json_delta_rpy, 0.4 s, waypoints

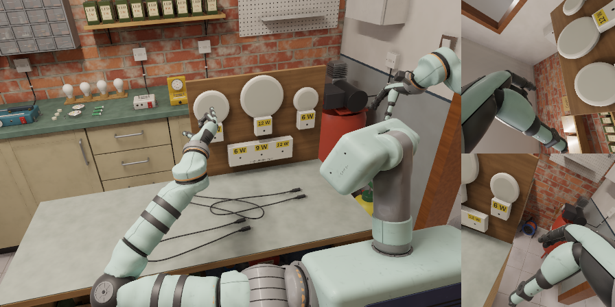R 527 -242 279, 8 37 -93, 98 -21 0, 81, tips 13 -10 103, 18 89 104, 3 90 105. L 560 291 315, 97 23 5, -16 82 -54, 61, tips 13 11 103, 13 -89 104, 5 -37 63. Base. Camera -265 355 677, 85 -15 -50, -21 -98 -6

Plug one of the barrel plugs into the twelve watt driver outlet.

{"right": {"position": {"x": 0.2, "y": -0.1, "z": -0.3}, "rotation": {"roll": 0.1, "pitch": 0.0, "yaw": 0.0}}, "left": {"position": {"x": -12.5, "y": -100.4, "z": 44.8}, "rotation": {"roll": 53.0, "pitch": -36.0, "yaw": -15.7}, "thumb": {"thumb_x": -0.1, "thumb_y": -0.3, "thumb_z": 0.1}, "index": {"index_x": 0.5, "index_y": -0.1, "index_z": 0.4}, "middle": {"middle_x": 0.0, "middle_y": 0.0, "middle_z": -0.1}}}
